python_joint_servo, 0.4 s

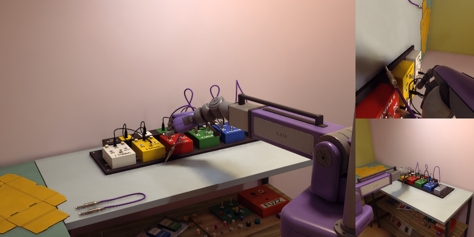R joints 18 86 98 54 -46 -130, 781 -120 103, 75 -26 -60, 34 94 1, 32, tips 15 13 109, 15 83 110, 7 37 86, -9 31 78, -18 32 70. Torso joints 590. Base. Camera -370 1192 797, 61 -71 -34, -76 -65 -2
arm.servo_j([0.309, 1.509, 0.098, 0.935, -0.809, -2.278])
arm.gripper.move(0.032)
arm.move_thumb(0.015, 0.013, 0.109)
arm.move_index(0.015, 0.083, 0.110)
arm.move_middle(0.007, 0.037, 0.086)
arm.move_ring(-0.009, 0.031, 0.078)
arm.move_little(-0.018, 0.032, 0.070)
torso.move(0.590)
base.move(0.000, 0.000, 0.000)

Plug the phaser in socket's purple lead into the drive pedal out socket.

arm.servo_j([0.309, 1.541, 0.097, 0.913, -0.829, -2.244])
arm.move_middle(0.007, 0.037, 0.087)
arm.move_little(-0.018, 0.033, 0.070)
torso.move(0.570)
